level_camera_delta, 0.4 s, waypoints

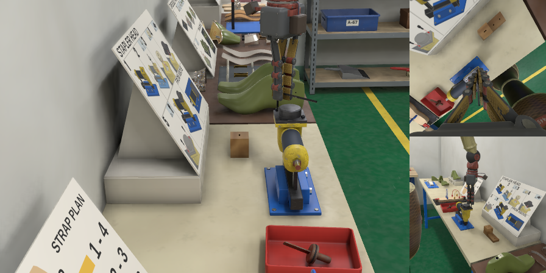R 148 360 1093, -1 100 0, 65 1 76, 3. Base. Camera 1355, -1 39 92, 100 3 0

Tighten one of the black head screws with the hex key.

R500506499500500500497 B500500500
